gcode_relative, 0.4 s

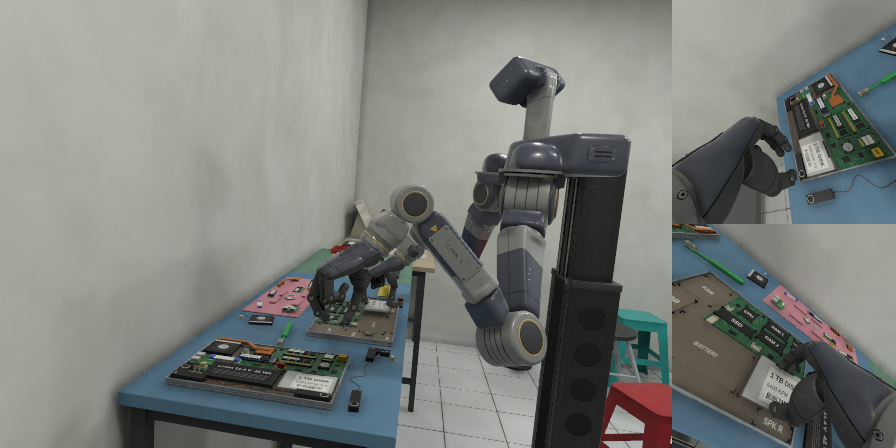R 396 -96 41, 2 2 -100, 100 0 2, 51, tips 13 15 124, 24 80 125, 7 83 125, -10 43 57, -22 42 51. L 433 429 155, 0 0 -100, -98 -20 0, 26, tips 15 -26 124, 23 -67 125, 7 -67 125, -10 -40 66, -22 -39 59. Base. Camera 310 1209 404, 17 -98 -11, -98 -18 7

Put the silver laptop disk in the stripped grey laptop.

T1 G91 G1 X0.4 Y-1.2 Z-0.8 A0.0 B0.0 C0.0 S36.9
